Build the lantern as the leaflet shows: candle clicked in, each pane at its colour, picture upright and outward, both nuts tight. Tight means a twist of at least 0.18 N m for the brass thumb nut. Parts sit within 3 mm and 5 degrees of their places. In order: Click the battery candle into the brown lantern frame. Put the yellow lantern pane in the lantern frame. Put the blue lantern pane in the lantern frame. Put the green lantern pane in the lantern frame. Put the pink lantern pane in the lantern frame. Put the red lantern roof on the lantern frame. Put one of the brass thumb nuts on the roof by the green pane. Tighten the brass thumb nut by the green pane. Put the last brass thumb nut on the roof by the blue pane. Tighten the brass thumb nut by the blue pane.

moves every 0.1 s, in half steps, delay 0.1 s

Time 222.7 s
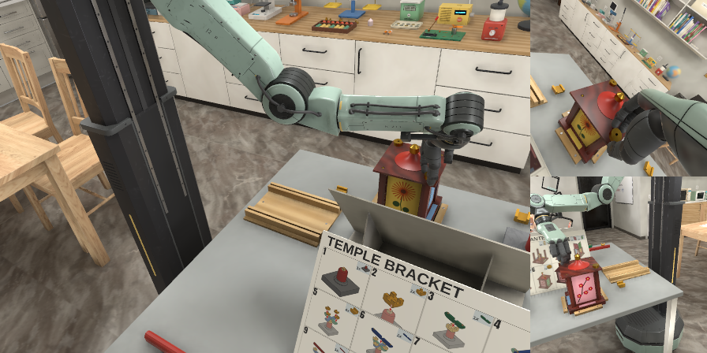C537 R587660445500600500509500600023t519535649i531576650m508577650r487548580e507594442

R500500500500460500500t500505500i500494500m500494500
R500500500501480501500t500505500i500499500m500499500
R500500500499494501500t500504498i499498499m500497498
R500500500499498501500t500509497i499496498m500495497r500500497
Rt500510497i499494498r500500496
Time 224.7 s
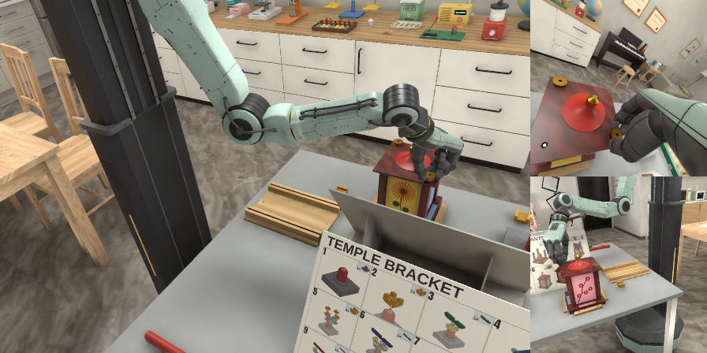C537 R586660445500600501598500517017t519538648i531574650m508574650r487552567e476616456

R499498501497560500500
R499498501499560501500
R500498503500560500500
R500498503497560500500
R500498503497560500500
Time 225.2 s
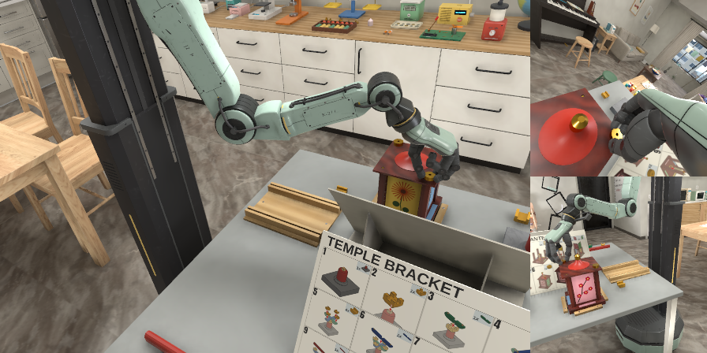C537 R586660445501600500592500460017t519539648i531574650m508574650r487552567e472618462

R500498503499560501500
R500498503499562501500
R500498503499564501500
R500498503499568501500
R500498503500572503500
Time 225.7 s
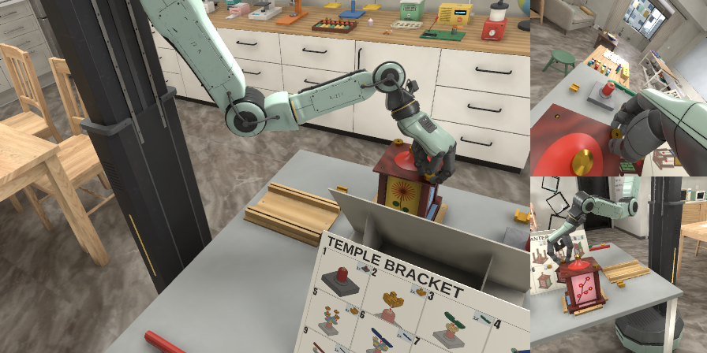C537 R586660446501600500557500418016t519539648i531574650m508575650r487552567e479615467

R501498501500574503500
R501498501499578504500
R500498503499578504500
R500498503500574503500
R500498503500572503500
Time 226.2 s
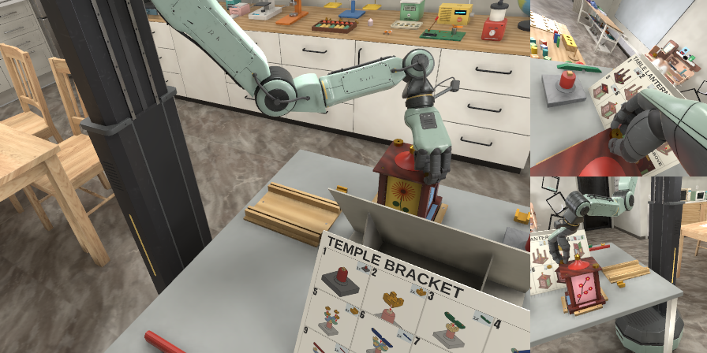C537 R587660445502600500481500402016t519539648i531574650m508575650r487552567e499604470

R501496501500566503500
R501498501500554503500
R500498503502546504500
R500496503503544503500
R500498503501542501500t501511497m500494498
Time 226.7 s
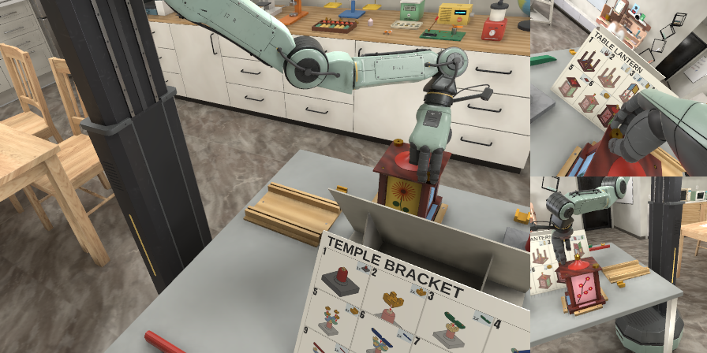C537 R587660445501600499437500422016t519539648i531574650m508575650r487552567e517588470

R499496501501530501500t500504499i499497499m500497499
R499496501t500499500i500501500m500501500
R499496501501488501500
R499496501500468503500
R497496503500460500500t500499500i500501500m500501500
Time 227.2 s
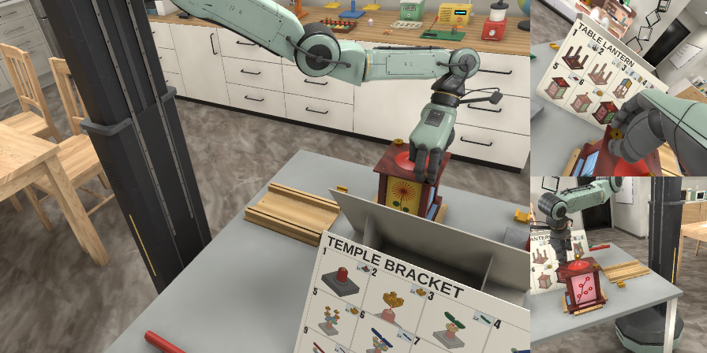C537 R587660446500600500439500421020t519537648i532576650m508576650r487552567e518586469

R499496501500460500500t500498500i500502500m500502500
R499498501500458500500t500495500i499505499m500505499r500499502
R499500501500448500500t500495500r500497507
R497502500499436499500r500497508
R496500499499430499500r500498508
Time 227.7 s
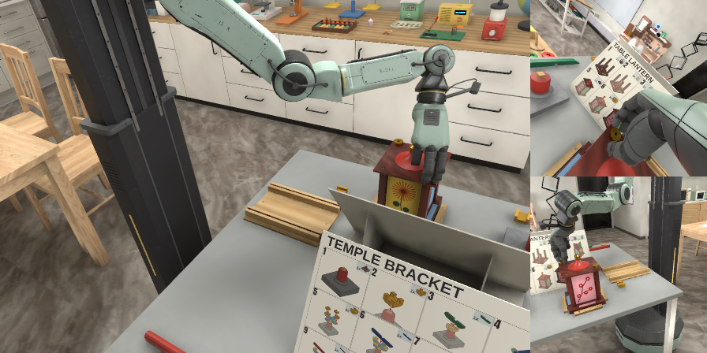C537 R587659446500600500483500402030t519532648i531581649m508582649r487549574e502602471

R496500499499426499500i500500501
R499502499500424500500r500500503
R499502499500424500500
R499502499500426497500r500500501
R499502499500428497500
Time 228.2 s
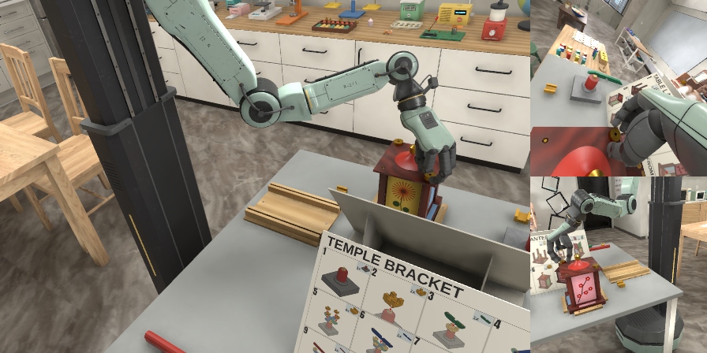C537 R586659446500600500552500415031t519532648i531581650m508582649r487549579e482614467

R499500499501430499500
R499500499501434499500
R499502499501438499500
R501502499501438499500
R501502499503438500500
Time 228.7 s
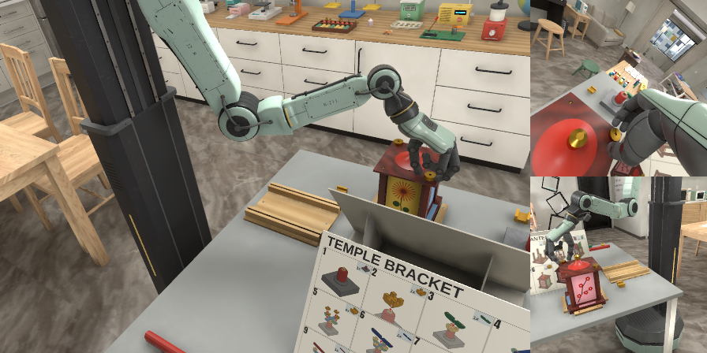C537 R586659445500600499593500462031t519532648i531581650m508582649r487549579e472618462

R501500499503440500500
R500500497501440499500
R500502497501440499500
R501502499501440501500
R501500499501438501500
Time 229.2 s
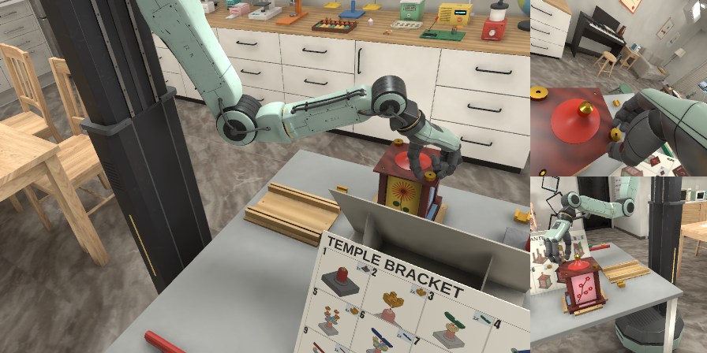C537 R586659445500600499597500525031t519532648i531581650m508582649r487549579e475617457

R501500499501436501500
R501502499503432503500
R501500499503430503500
R503500497501428501500
R501500499501426501500
